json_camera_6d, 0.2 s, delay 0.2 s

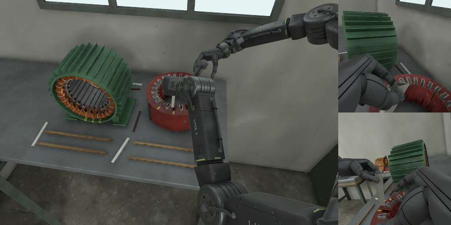R 133 -155 836, -28 94 -20, -96 -29 -4, 39, tips 13 4 105, 13 75 106, 5 37 63, -8 34 56, -18 33 50. L 23 -106 784, 19 -6 98, 96 21 -17, 0, tips 13 -32 104, 13 -48 105, 6 -37 56, -9 -35 49, -18 -34 45. Base. Camera 742, 0 -67 -75
{"right": {"position": [0.133, -0.155, 0.836], "rotation": [0.091, -0.180, -0.979, -0.956, -0.292, -0.035], "gripper": 0.039, "thumb": [0.013, 0.004, 0.105], "index": [0.013, 0.075, 0.106], "middle": [0.005, 0.037, 0.063], "ring": [-0.008, 0.034, 0.056], "little": [-0.018, 0.033, 0.050]}, "left": {"position": [0.023, -0.106, 0.784], "rotation": [0.192, -0.977, -0.098, 0.963, 0.206, -0.173], "gripper": 0.000, "thumb": [0.013, -0.032, 0.104], "index": [0.013, -0.048, 0.105], "middle": [0.006, -0.037, 0.056], "ring": [-0.009, -0.035, 0.049], "little": [-0.018, -0.034, 0.045]}, "base": [0.000, 0.000, 0.000]}

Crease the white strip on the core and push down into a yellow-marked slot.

{"right": {"position": [0.133, -0.155, 0.836], "rotation": [0.091, -0.180, -0.979, -0.956, -0.292, -0.036], "gripper": 0.039, "thumb": [0.013, 0.004, 0.105], "index": [0.013, 0.075, 0.106], "middle": [0.005, 0.037, 0.063], "ring": [-0.008, 0.034, 0.056], "little": [-0.018, 0.033, 0.051]}, "left": {"position": [0.026, -0.105, 0.794], "rotation": [0.190, -0.979, -0.077, 0.961, 0.201, -0.191], "gripper": 0.000, "thumb": [0.014, -0.035, 0.103], "index": [0.013, -0.046, 0.104], "middle": [0.006, -0.037, 0.057], "ring": [-0.009, -0.035, 0.050], "little": [-0.018, -0.034, 0.045]}, "base": [0.000, 0.000, 0.000]}
